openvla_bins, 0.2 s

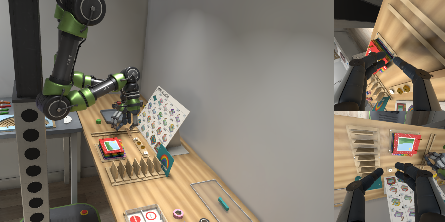R -176 63 1324, -21 78 59, -49 -60 63, 25, tips 0 -22 146, 12 20 147, -12 21 147. L -292 92 1615, -37 90 -22, 36 36 86, 16, tips 0 18 146, 12 -16 146, -12 -16 147. Base. Camera 1629, 12 -91 -39

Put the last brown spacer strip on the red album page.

128 128 128 128 128 128 51 128 128 128 128 128 128 128 128 128 135 125 139 142 152 122 33 128 128 128 128 128 128 128 128 128 128 128 128
